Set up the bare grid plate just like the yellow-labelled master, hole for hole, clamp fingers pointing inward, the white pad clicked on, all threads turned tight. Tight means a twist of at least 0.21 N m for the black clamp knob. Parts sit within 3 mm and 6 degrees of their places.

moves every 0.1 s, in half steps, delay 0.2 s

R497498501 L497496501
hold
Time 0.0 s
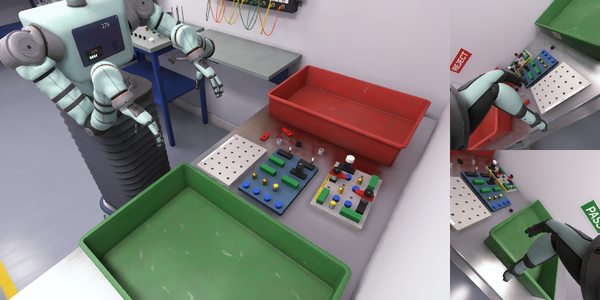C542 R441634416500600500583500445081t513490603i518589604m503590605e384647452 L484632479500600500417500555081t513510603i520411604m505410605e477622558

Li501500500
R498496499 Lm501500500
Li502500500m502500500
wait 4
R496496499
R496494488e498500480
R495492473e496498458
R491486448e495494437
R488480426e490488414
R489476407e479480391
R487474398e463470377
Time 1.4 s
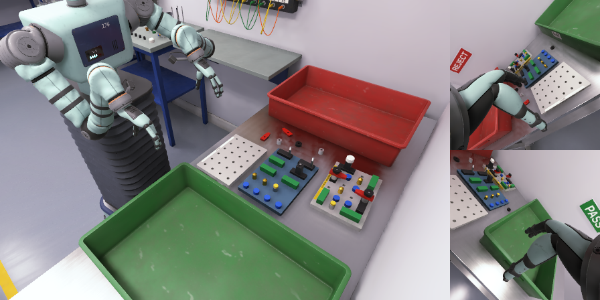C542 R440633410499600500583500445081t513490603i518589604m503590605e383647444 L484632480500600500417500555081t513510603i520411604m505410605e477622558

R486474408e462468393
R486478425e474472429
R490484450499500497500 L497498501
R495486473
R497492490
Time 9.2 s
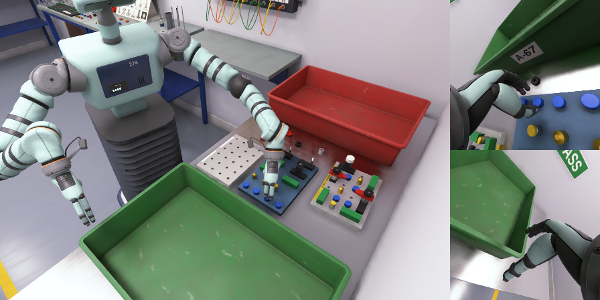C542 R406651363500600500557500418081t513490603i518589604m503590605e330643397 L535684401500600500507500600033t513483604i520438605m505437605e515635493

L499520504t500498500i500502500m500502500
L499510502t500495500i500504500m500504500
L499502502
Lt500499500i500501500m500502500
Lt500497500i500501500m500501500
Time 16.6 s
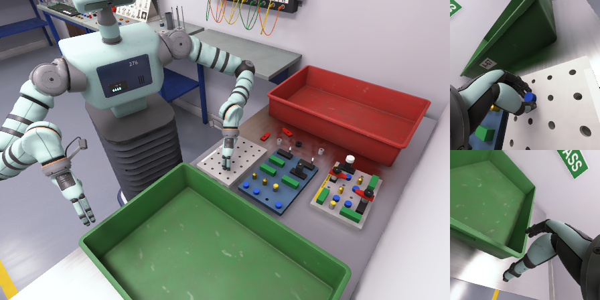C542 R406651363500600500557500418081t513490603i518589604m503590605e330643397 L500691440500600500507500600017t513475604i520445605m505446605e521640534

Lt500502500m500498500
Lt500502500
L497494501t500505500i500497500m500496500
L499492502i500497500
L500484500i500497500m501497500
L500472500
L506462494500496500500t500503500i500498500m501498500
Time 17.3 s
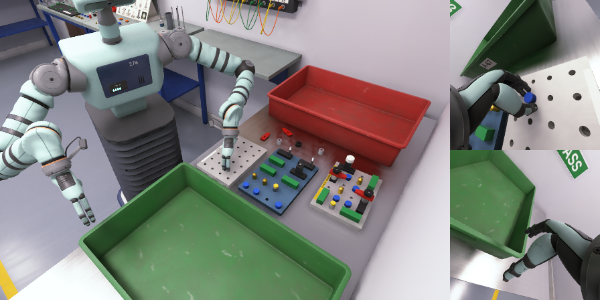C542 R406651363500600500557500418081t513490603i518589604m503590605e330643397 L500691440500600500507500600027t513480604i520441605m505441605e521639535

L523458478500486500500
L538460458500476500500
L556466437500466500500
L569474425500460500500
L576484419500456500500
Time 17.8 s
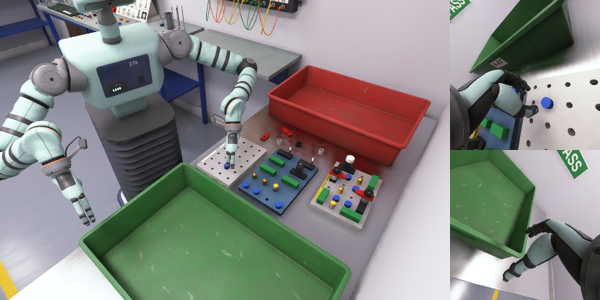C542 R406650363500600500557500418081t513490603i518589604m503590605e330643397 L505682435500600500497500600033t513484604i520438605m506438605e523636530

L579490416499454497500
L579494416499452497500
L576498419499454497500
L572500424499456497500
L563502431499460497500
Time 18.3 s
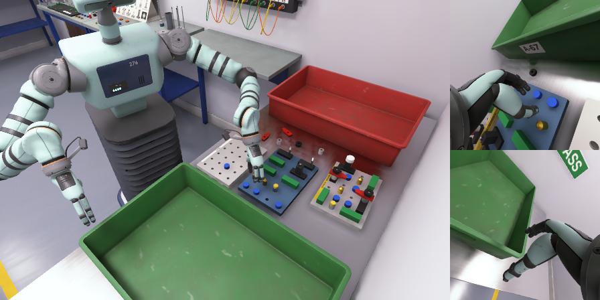C542 R407651363500600500557500418081t513490603i518589604m503590605e330643397 L526679412498600501457499590034t513484604i520438605m506438605e520636508

L552506444498468495500
L537506460498478495500
L523506478499486497500
L512506491499492497500
L503502497
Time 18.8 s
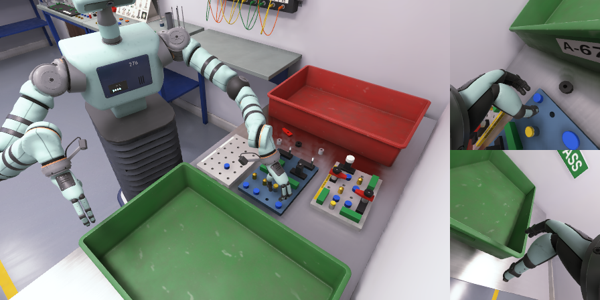C542 R406651363500600500557500418081t513490603i518589604m503590605e330643397 L542680395499600500430499572034t513484604i520438605m506438605e511633485

L502498501
hold
L499498502
hold
hold
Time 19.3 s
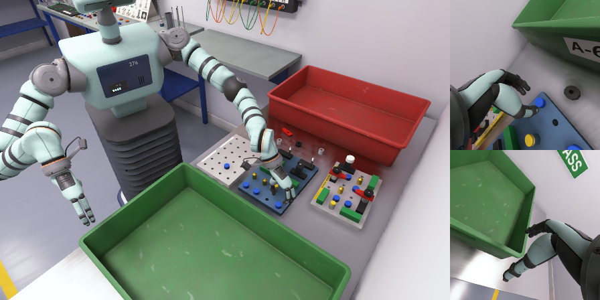C542 R406651363500600500557500418081t513490603i518589604m503590605e330643397 L543682393500600500428500569034t513484604i520438605m506438605e509632482

L499506504500498500500
L499516504
L499526502
L499532502
L499526504
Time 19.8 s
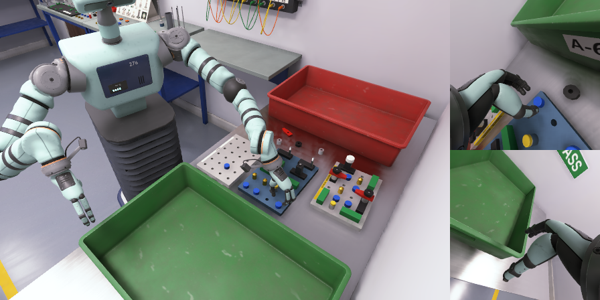C542 R406651363500600500557500418081t513490603i518589604m503590605e330643397 L543684393500600500427500569034t513484604i520438605m506438605e509633482

L499518504t500497500i500503500m500502500
L499510504t500495500i500505500m500504500
L499502504
L499500504t500499500i500501500m499500500
L499498504t500495500i500502500m500502500
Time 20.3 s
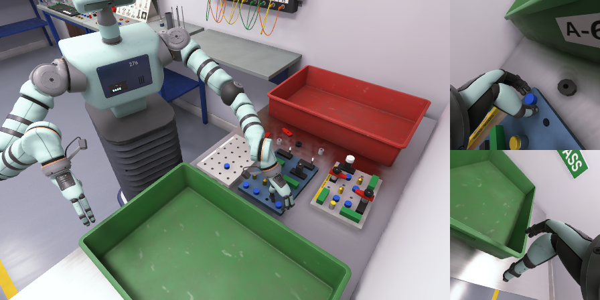C542 R406651363500600500557500418081t513490603i518589604m503590605e330643397 L543691393500600500427500569030t513482604i520440605m506439605e506635480

Lt500501500i500501500m500499500
Lt500496500i500503500m500502500
Lt500499500
Lt500496500i500505500m500504500
Lt500496500i500505500m500504500
Li500505500m500504500
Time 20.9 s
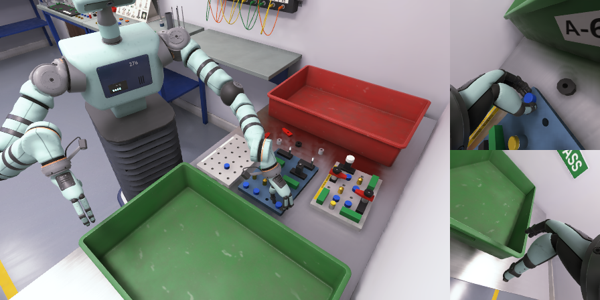C542 R406651363500600500557500418081t513490603i518589604m503590605e330643397 L543691393500600500427500569021t513477604i520445605m505442605e506635480

Lt500502500i500500499m500504500
Lt500499499i499502499m500499500
Lt501493498i499504499m500501499
Lt501487497i499506499m500503499
Lt501489498i499505499
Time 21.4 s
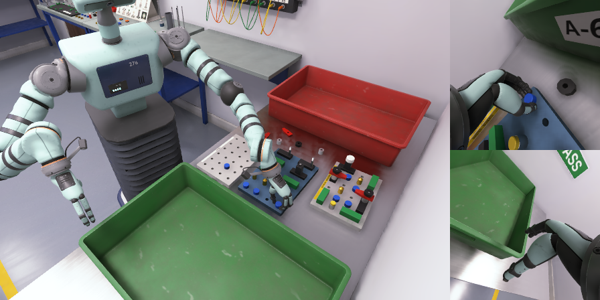C542 R406651363500600500557500418081t513490603i518589604m503590605e330643397 L543691393500600500427500569018t513477604i520447605m505446605e506635480

Lt501491498m500504499
Li499506498
hold
Lt501491497
Lt501490497
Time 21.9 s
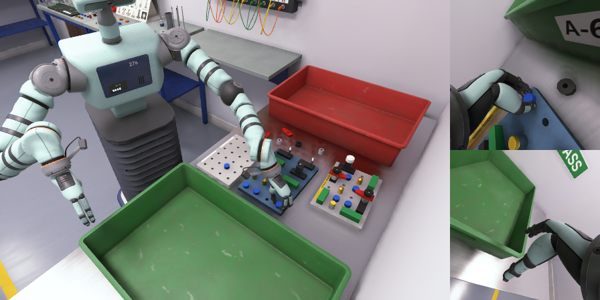C542 R406651363500600500557500418081t513490603i518589604m503590605e330643397 L543691393500600500427500569016t513475604i520448605m506446605e506635480

hold
L499494504m500504498
L499490504t501489497
L499486504m499505498
L499482502i499506498
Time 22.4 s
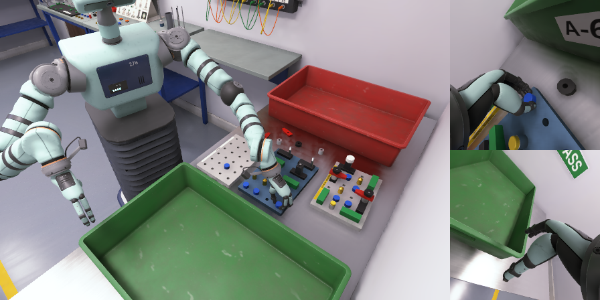C542 R406651363500600500557500418081t513490603i518589604m503590605e330643397 L543691393500600500427500569015t513475604i520448605m506446605e506635480

L499480502
L499478504t501488497
L495472507
L488468511i499507498
L469470523500502500500
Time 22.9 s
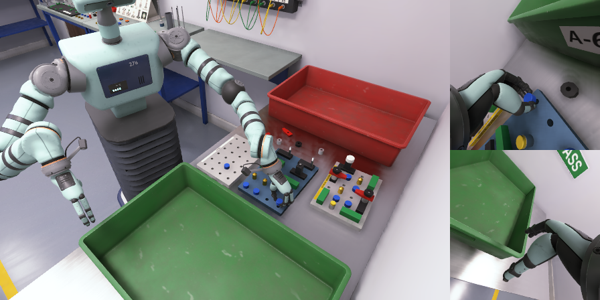C542 R406651363500600500557500418081t513490603i518589604m503590605e330643397 L543686393500600500427500569015t512475604i520448605m505446605e507634481

L446476538500504500500
L426482552499506502500
L410490562501506503500e521524561
L408496563502506501500
L413500560502506501500
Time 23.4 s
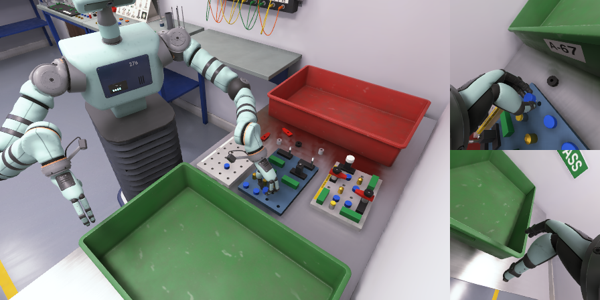C542 R406651363500600500557500418081t513490603i518589604m503590605e330643397 L530681402500600499430501571015t512475604i521448605m505446605e513638492

L427504550501506503500
L442508539
L463510525502502501500
L479510516502502501500
L488506509
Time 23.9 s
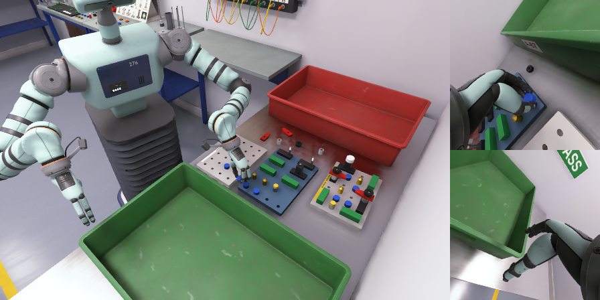C542 R406651363500600500557500418081t513490603i518589604m503590605e330643397 L510682415500600499433501574015t512475604i521448605m505446605e515645505

hold
hold
hold
B499502498
B497508494
B494516489
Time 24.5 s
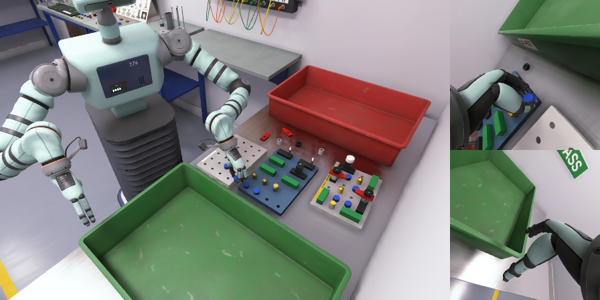C542 R406651363500600500557500418081t513490603i518589604m503590605e330643397 L509683416500600500433500574015t512475604i521448605m505446605e515646506

B490524483
B487532477
B484540472
B482546467
B480551463
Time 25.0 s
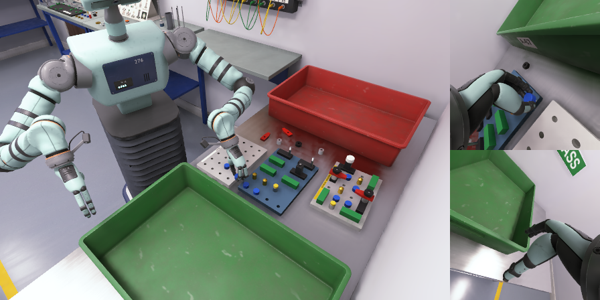C542 R405651371501600500553500415081t513490603i518589604m503590605e330643410 L510683420500600500437500578015t512475604i521448605m505446605e521646509

B479556460
B478561457
B477563455
B476564454
B475565454
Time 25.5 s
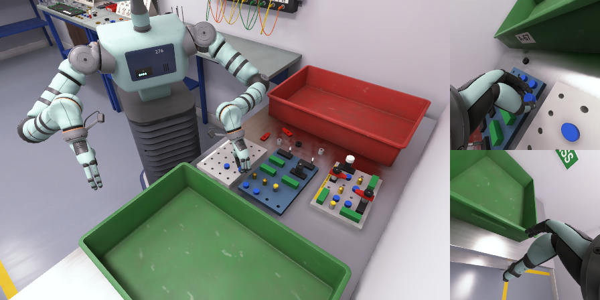C542 R403651396501600500540500408081t513490603i518589604m503590605e335643445 L514683429500600500449500586015t512475604i521448605m505446605e538646515

Lt502488496i498507498 B476564455
B477562456
B478558459
B480554462
B482549465
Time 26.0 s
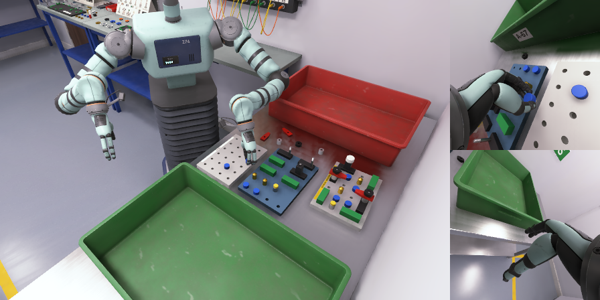C542 R407650426501600500523500403081t513490603i518589604m503590605e348643486 L521683439500600500465500594015t512474604i520448605m505446605e559646520

B484542469
B486535475
B489528480
B492520486
B495511492
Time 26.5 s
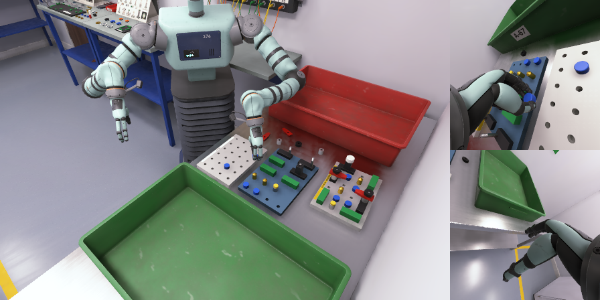C542 R412650447500600500511500401081t513490603i518589604m503590605e361643513 L528683445500600500477500597015t512474604i520448605m505446605e575646521

hold
hold
hold
hold
hold
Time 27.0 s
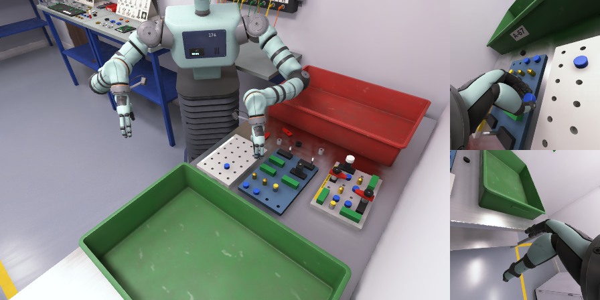C542 R413651451501600500508500400081t513490603i518589604m503590605e365643520 L529683447500600500480500598015t512474604i520448605m505446605e579646521

L503496503
hold
hold
L489496507500502500500
L478496513500504500500
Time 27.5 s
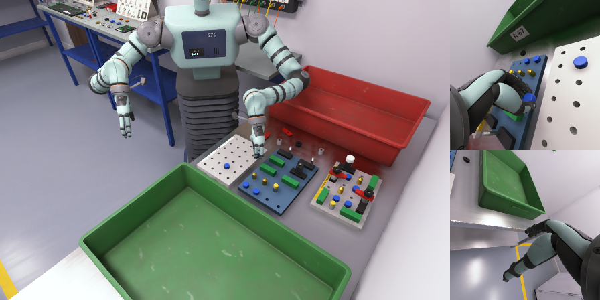C542 R413650451500600500508500400081t513490603i518589604m503590605e365643520 L529683447500600500479500598015t512474604i520448605m505446605e579646521

L464498523500506500500
L449498531500508500500
L444500531500510500500
L451504529500510500500
L467508520
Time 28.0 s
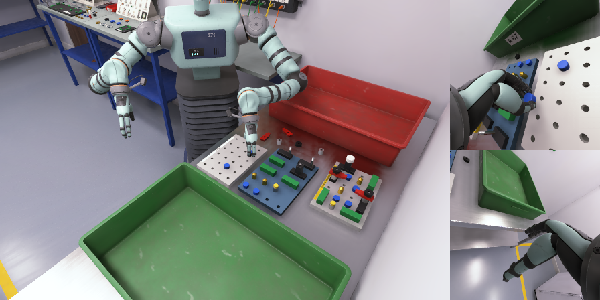C542 R413651451500600500508500400081t513490603i518589604m503590605e365643520 L521683451500600500484500599015t512474604i520448605m505446605e576648520

L483508511499502502500
L494506506
hold
hold
hold
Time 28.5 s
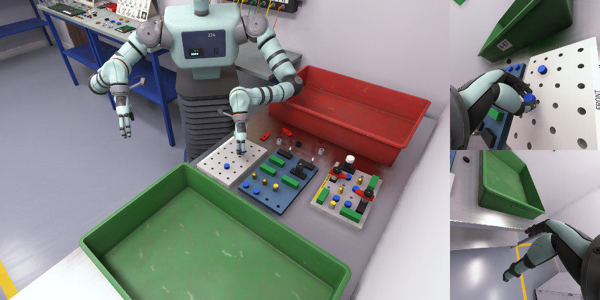C542 R413651451501600500508500400081t513490603i518589604m503590605e365643520 L513686455500600500489500599015t512474604i520448605m505446605e573651520

hold
hold
hold
L502498501
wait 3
L501500503
L501504503
L499506502
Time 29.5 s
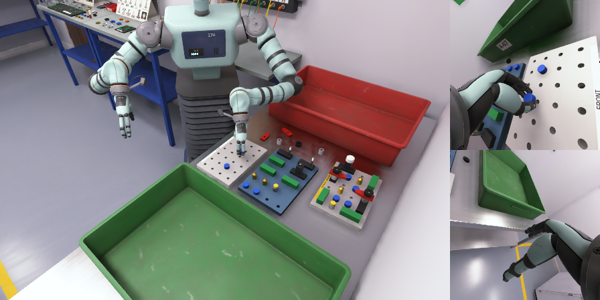C542 R413651451501600500508500400081t513490603i518589604m503590605e365643520 L513686455500600500489500599015t512474604i520448605m505446605e573651520

L499508502
L501508503
L502508501
L502508501
L501508503
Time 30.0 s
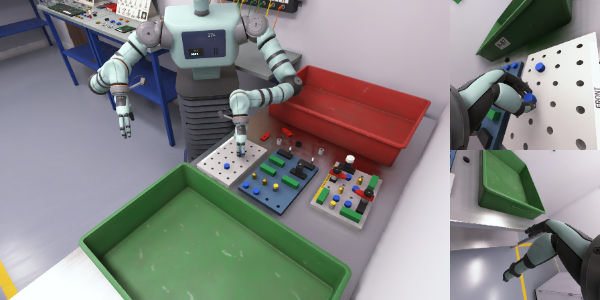C542 R413651451501600500508500400081t513490603i518589604m503590605e365643520 L513689455500600500489500599015t512474604i520448605m505446605e572652521

L501508503
L501506503
L501502503
hold
hold
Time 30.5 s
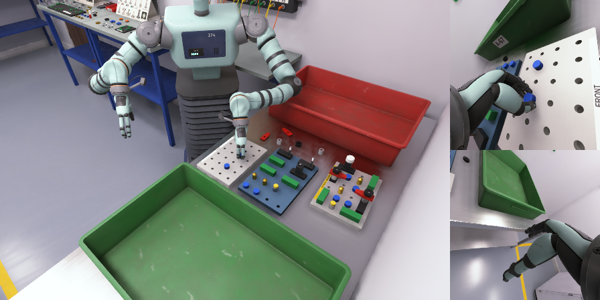C542 R413651451501600500508500400081t513490603i518589604m503590605e365643520 L513691455499600500489500599015t513475604i520448606m505446605e572653522

Lt500493499i499505499m501503499
Lt500499500i500501500m500501500
Lt500501500i500499500m500499500
Lt500501500i500498500m499498500
Lt500502500i500498500m500497500
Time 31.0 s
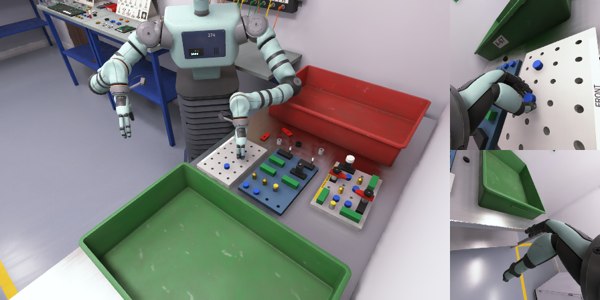C542 R413651451501600500508500400081t513490603i518589604m503590605e365643520 L513691455499600500489500599016t513476604i520447606m505446605e572653522

Lt500502500i500497500m500497500
Lt500503500i500496500
Lt500501500m500499500
Li500497500
hold
Lt500502500i500494500m500498500
L499492502t500503500i499493500m500497500
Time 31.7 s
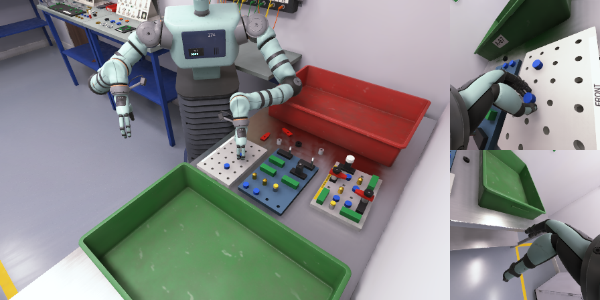C542 R413651451501600500508500400081t513490603i518589604m503590605e365643520 L513692455499600500489500599023t512479604i520443605m505443605e572653522

L500482500i499493499
L502472501i500499500
L505462493t500503500m501497500
L509454475
L516456450e496466469
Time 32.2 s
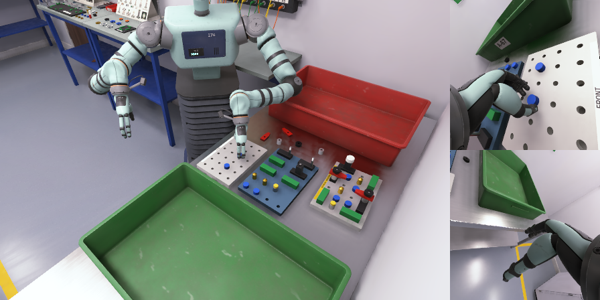C542 R413651451501600500508500400081t513490603i518589604m503590605e365643520 L513688455499600500489500599031t512481604i520436605m505440605e572652521

L523466423e488460462
L527476406e479462458
L530486396
L531494394
L531496401
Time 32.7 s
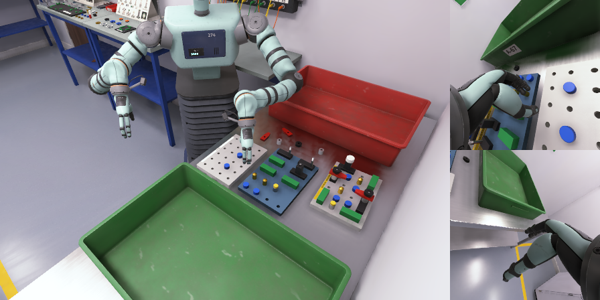C542 R413651451500600500508500400081t513490603i518589604m503590605e365643520 L518679435500600501489499599034t512484604i520438605m506437605e570643513

L527500412
L523504430496500499500
L516506450
L510506472
L507506487
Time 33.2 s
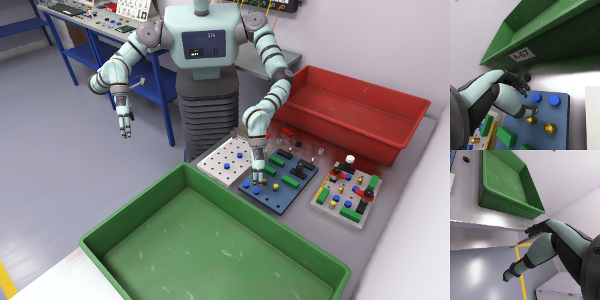C542 R413651451500600500508500400081t513490603i518589604m503590605e364643520 L525680411500600501489499599034t512484604i520438605m506437605e557635502

L504504495
hold
hold
hold
hold
hold
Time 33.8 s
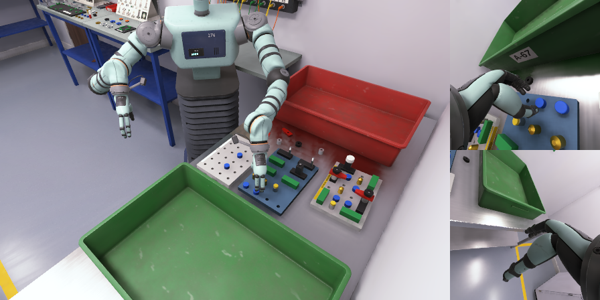C542 R413651451501600500508500400081t513490603i518589604m503590605e364643520 L526682408500600500489500599034t512484604i520438605m506437605e552633500

L501496504
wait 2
L501506504
L500518506
L500526506
L501530504
L501526504
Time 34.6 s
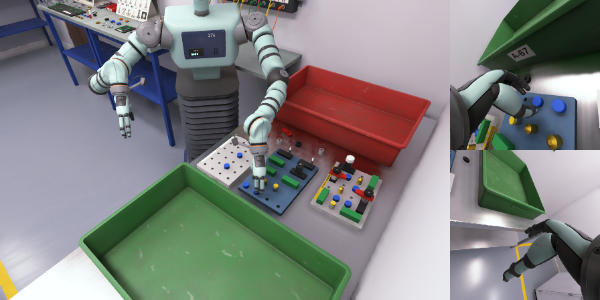C542 R413651451501600500508500400081t513490603i518589604m503590605e364643520 L526685408500600500489500599034t512484604i520438605m506437605e552634500

L501518504t501497500i500503500m500502500
L501510503t501495500i500505500m500504500
L501504503
Lt500497500m500504500
Lt500497499i500502499m500501500
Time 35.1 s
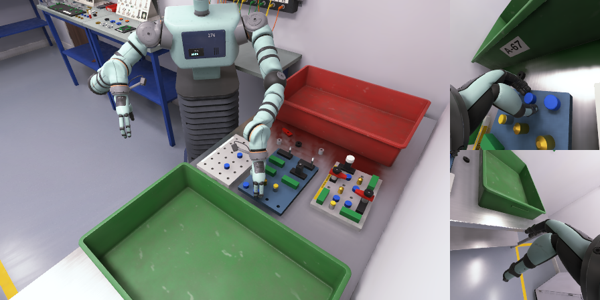C542 R413651451501600500508500400081t513490603i518589604m503590605e364643520 L526691408500600500489500599028t513481604i520441605m506440605e550636501

Lt500499500i500503500m500501500
Lt500497500i500505500m500504500
hold
Lt500497500i500505500m500504500
Lt500501500i500501500m500504500
Lm500504500
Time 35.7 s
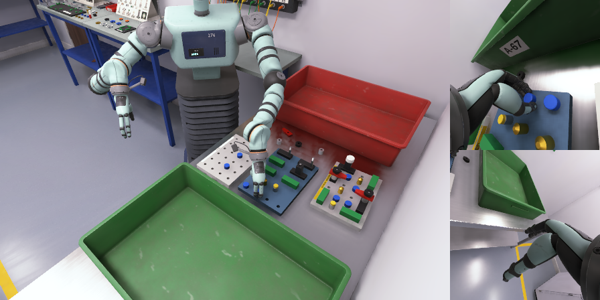C542 R413651451501600500508500400081t513490603i518589604m503590605e364643520 L526691408500600500489500599019t513477604i520446606m506445605e549636501

Lt500497499i499503499m500501500
Lt500492499i499505499m500502499
Lt501490498i499506498m500503498
hold
Li499506498m499505498
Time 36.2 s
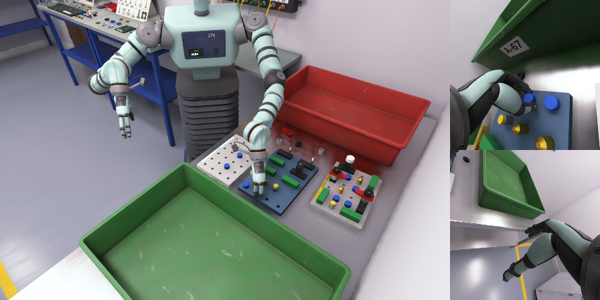C542 R413651451501600500508500400081t513490603i518589604m503590605e364643520 L526691408500600500489500599016t513476604i520448606m506447605e549636501

Lt501491498
hold
hold
L502492505
L502490505
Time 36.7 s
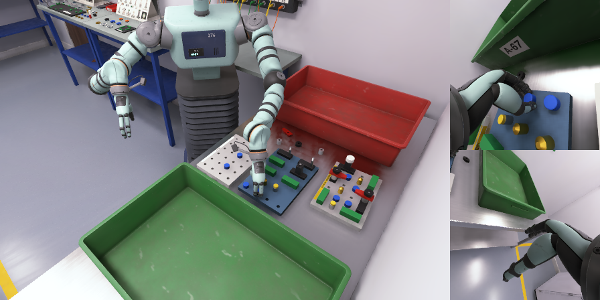C542 R413651451501600500508500400081t513490603i518589604m503590605e364643520 L526691408500600500489500599015t513476604i520448605m505447605e549636501

L501488504
L501484504
L501480504t500490497m500504499
L501476504
L500472506
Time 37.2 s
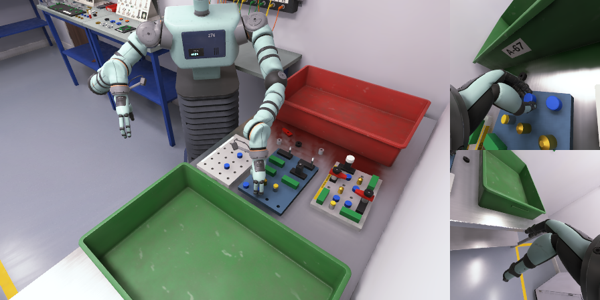C542 R413651451501600500508500400081t513490603i518589604m503590605e364643520 L526689408500600500489500599015t513476604i520448605m505447605e550636501

L494468511
L479468529500504500500e521498505
L462474548500506500500
L447482566500508500500t501490497i499507498
L434486578502510501500t501488497m500505498
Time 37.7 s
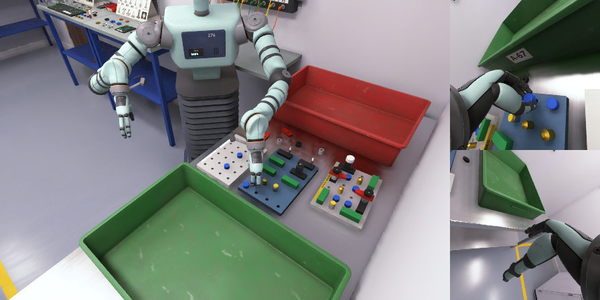C542 R413651451501600500508500400081t513490603i518589604m503590605e364643520 L523682412500600499490501600015t512475604i520448605m505447605e555635502

L427492587502512501500t501487496i499508498m500506498
L424498588502512501500
L428504583502512501500
L435510577502510501500e492522510
L448514564502508501500
